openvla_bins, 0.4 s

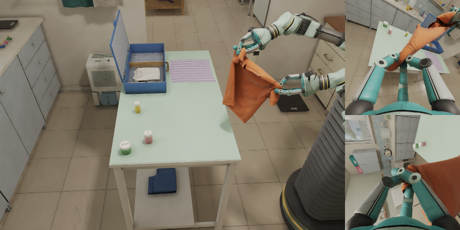R 277 -274 1189, -88 47 8, 48 85 23, 21, tips 0 11 140, 1 -19 140, 25 7 133. L 440 -108 1149, -91 12 39, -17 -98 -9, 0, tips 0 8 147, 9 -5 148, -6 -1 148. Base. Camera 1855, -1 -75 -66

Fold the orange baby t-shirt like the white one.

132 124 139 130 126 119 39 128 128 128 128 128 128 128 128 128 125 126 105 117 135 125 31 128 128 128 128 128 128 128 128 128 128 128 128
